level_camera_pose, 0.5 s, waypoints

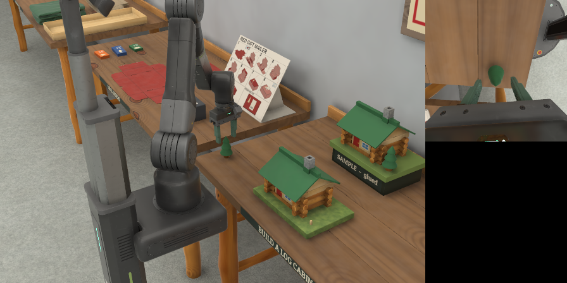R 8 946 1664, 0 100 0, -80 0 -60, 62. Base. Camera 1036, -2 50 87, 100 4 0
R502736666500600500420500440062 B500500500

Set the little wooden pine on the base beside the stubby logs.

R502737667500600500420500440062
